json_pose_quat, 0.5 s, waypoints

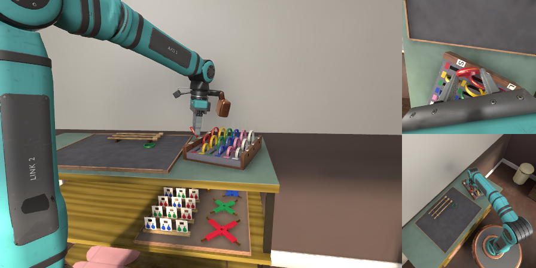R 496 -387 99, 0 12 -99, 100 5 0, 50. Camera -341 -292 314, 95 -13 -27, -14 -99 -3
{"arm": {"position": [0.496, -0.387, 0.099], "rotation": [0.041, -0.686, -0.725, -0.042], "gripper": 0.050}}

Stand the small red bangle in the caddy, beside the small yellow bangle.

{"arm": {"position": [0.465, -0.394, 0.087], "rotation": [0.072, -0.817, -0.562, -0.106], "gripper": 0.048}}
